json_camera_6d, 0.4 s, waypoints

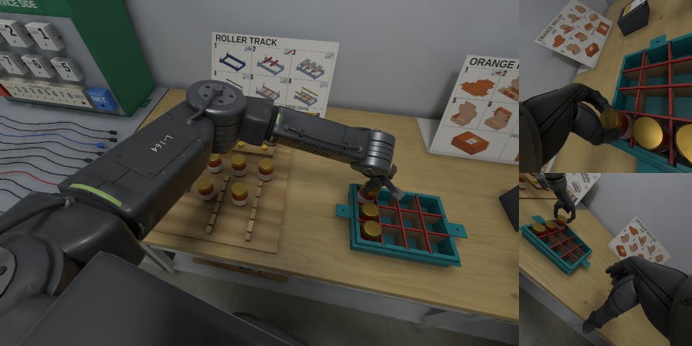R 506 177 294, 0 61 79, 14 -78 61, 81, tips 13 -10 103, 18 89 104, 3 90 105, -11 90 102, -24 88 86. L 294 36 594, -2 60 80, -83 44 -35, 34, tips 13 -14 105, 20 -60 105, 6 -61 105, -9 -36 46, -19 -35 42. Base. Head 23 52. Camera 585, 0 -61 -79
{"right": {"position": [0.506, 0.177, 0.294], "rotation": [-0.990, -0.110, 0.089, 0.141, -0.783, 0.606], "gripper": 0.081, "thumb": [0.013, -0.010, 0.103], "index": [0.018, 0.089, 0.104], "middle": [0.003, 0.090, 0.105], "ring": [-0.011, 0.090, 0.102], "little": [-0.024, 0.088, 0.086]}, "left": {"position": [0.294, 0.036, 0.594], "rotation": [0.560, 0.666, -0.492, -0.828, 0.437, -0.350], "gripper": 0.034, "thumb": [0.013, -0.014, 0.105], "index": [0.020, -0.060, 0.105], "middle": [0.006, -0.061, 0.105], "ring": [-0.009, -0.036, 0.046], "little": [-0.019, -0.035, 0.042]}, "base": [0.000, 0.000, 0.000], "head": [0.399, 0.909]}

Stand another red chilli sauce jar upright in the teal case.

{"right": {"position": [0.506, 0.177, 0.294], "rotation": [-0.990, -0.109, 0.089, 0.141, -0.783, 0.606], "gripper": 0.081, "thumb": [0.013, -0.010, 0.103], "index": [0.018, 0.089, 0.104], "middle": [0.003, 0.090, 0.105], "ring": [-0.011, 0.090, 0.102], "little": [-0.024, 0.088, 0.086]}, "left": {"position": [0.293, 0.050, 0.612], "rotation": [0.561, 0.666, -0.492, -0.828, 0.439, -0.350], "gripper": 0.019, "thumb": [0.015, -0.037, 0.099], "index": [0.018, -0.050, 0.102], "middle": [0.006, -0.050, 0.102], "ring": [-0.009, -0.036, 0.046], "little": [-0.018, -0.035, 0.042]}, "base": [0.000, 0.000, 0.000], "head": [0.399, 0.909]}
